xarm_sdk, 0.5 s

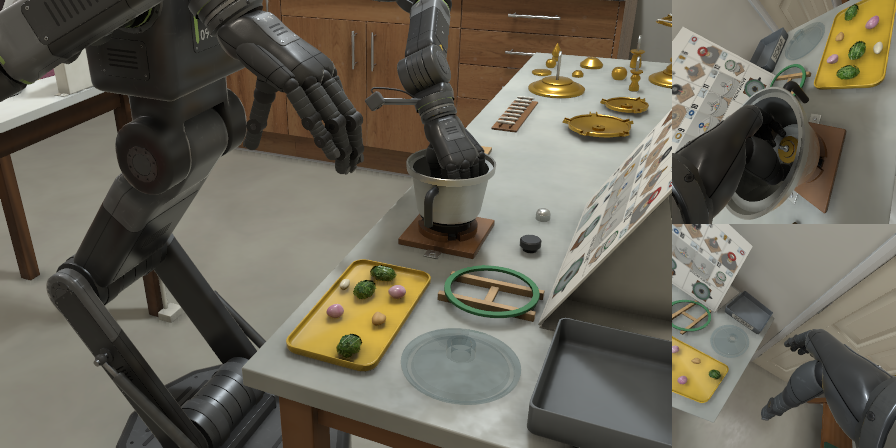R 424 -379 320, 0 0 -100, 100 0 0, 96, tips 15 -12 123, 21 106 124, 4 106 125, -13 107 122, -28 104 102. L 447 71 64, 5 4 -100, -74 67 0, 30, tips 15 -15 124, 15 -77 125, 6 -44 74, -10 -40 66, -22 -39 60. Base. Camera 766 -984 584, -40 80 -46, 90 44 -3
right.set_servo_cartesian([424.1, -379.2, 319.7, -179.9, 0.0, 90.1])
right.set_gripper_position(850)
right.move_thumb(14.9, -12.0, 123.1)
right.move_index(21.1, 105.6, 124.2)
right.move_middle(3.9, 106.3, 125.3)
right.move_ring(-12.5, 106.7, 121.6)
right.move_little(-28.2, 104.4, 102.2)
left.set_servo_cartesian([447.1, 71.0, 64.5, -179.8, 3.7, -132.4])
left.set_gripper_position(269)
left.move_thumb(14.7, -15.2, 124.1)
left.move_index(14.8, -77.4, 125.4)
left.move_middle(6.5, -43.8, 73.8)
left.move_ring(-9.5, -40.2, 66.2)
left.move_little(-21.5, -38.8, 59.7)
base.move(0.0, 0.0, 0.0)

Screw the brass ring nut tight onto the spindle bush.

right.set_servo_cartesian([424.0, -379.6, 319.7, -179.9, 0.0, 90.1])
left.set_servo_cartesian([449.2, 72.3, 65.0, -179.4, 4.1, -72.3])
left.set_gripper_position(264)
left.move_thumb(14.9, -15.6, 124.2)
left.move_index(15.2, -77.3, 125.4)
left.move_middle(6.5, -43.8, 73.9)
left.move_little(-21.1, -38.9, 59.1)
base.move(0.0, -0.1, 0.0)
